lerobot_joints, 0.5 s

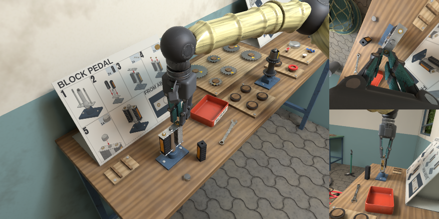R joints 119 48 76 104 110 94 -28, 712 -225 154, 0 0 -100, 99 -16 0, 16. Torso joints 486. Camera 525 294 667, 31 -68 -66, -93 -37 -6
{"j1.pos": 119.0, "j2.pos": 48.4, "j3.pos": 75.8, "j4.pos": 103.5, "j5.pos": 110.2, "j6.pos": 93.6, "j7.pos": -27.7, "grip.pos": 15, "t1.pos": 486.1}

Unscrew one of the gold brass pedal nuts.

{"j1.pos": 123.5, "j2.pos": 47.4, "j3.pos": 70.4, "j4.pos": 105.4, "j5.pos": 112.9, "j6.pos": 90.4, "j7.pos": 30.1, "grip.pos": 15, "t1.pos": 486.2}
